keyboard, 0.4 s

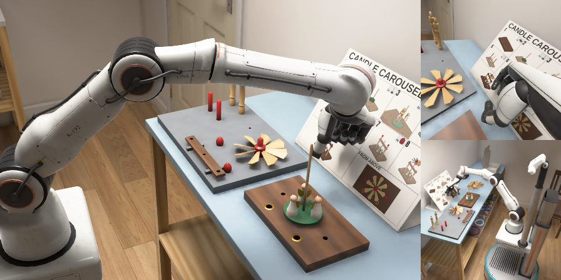R 281 690 1072, -20 97 12, 55 1 83, 22, tips 24 36 155, 24 97 156, 9 62 105, -14 57 93, -30 56 84. Base. Camera 1609, 0 53 85, 100 0 0

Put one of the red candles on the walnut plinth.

> a21 r2 w88 k2 e12 l2
